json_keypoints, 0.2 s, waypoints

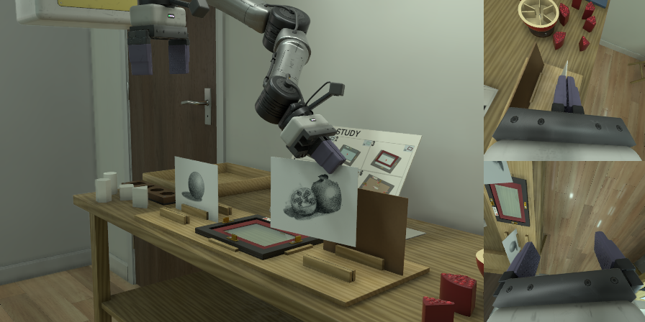R 506 -73 1150, 1 3 -100, 39 -92 -2, 94. L 677 191 976, 75 15 -64, 20 -98 0, 1. Base. Camera 1354 -549 1140, -78 60 -16, 61 79 0
{"right": {"points": [504.3, -76.2, 1269.8, 483.7, -20.3, 1151.0, 527.6, -125.5, 1148.7]}, "left": {"points": [587.1, 172.7, 1053.0, 679.1, 180.4, 975.7, 675.0, 201.0, 975.7]}, "base": [0.0, 0.0, 0.000]}

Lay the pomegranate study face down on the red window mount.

{"right": {"points": [504.2, -76.2, 1269.8, 483.5, -20.5, 1151.0, 527.5, -125.7, 1148.7]}, "left": {"points": [538.8, 159.8, 1052.3, 624.0, 195.0, 974.9, 614.7, 212.7, 975.2]}, "base": [-0.1, -0.1, 0.000]}
